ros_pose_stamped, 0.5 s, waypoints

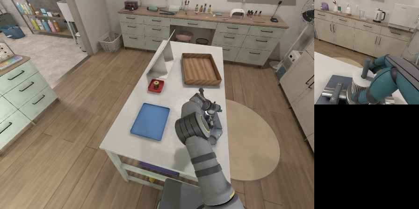R 655 2 893, 56 -4 -83, -6 -100 1, 47, tips 13 10 105, 18 69 105, 3 69 105. Base. Head 16 48. Camera 16 181 1555, 64 18 -74, 27 -96 0
pose: {position: {x: 0.6552, y: 0.0024, z: 0.8932}, orientation: {x: 0.956, y: -0.026, z: 0.293, w: 0.013}}
gripper: {position: 0.0470}
thumb: {thumb_x: 0.0127, thumb_y: 0.0095, thumb_z: 0.1045}
index: {index_x: 0.0182, index_y: 0.0693, index_z: 0.1053}
middle: {middle_x: 0.0035, middle_y: 0.0688, middle_z: 0.1046}
base: {forward: 0.0000, left: 0.0000, turn_left: 0.000}
head: {pan: 0.278, tilt: 0.837}

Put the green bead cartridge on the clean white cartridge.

pose: {position: {x: 0.6287, y: 0.0113, z: 0.9208}, orientation: {x: 0.956, y: -0.019, z: 0.294, w: 0.011}}
gripper: {position: 0.0552}
thumb: {thumb_x: 0.0127, thumb_y: 0.0049, thumb_z: 0.1045}
index: {index_x: 0.0182, index_y: 0.0737, index_z: 0.1053}
middle: {middle_x: 0.0034, middle_y: 0.0738, middle_z: 0.1055}
base: {forward: 0.0001, left: 0.0000, turn_left: 0.000}
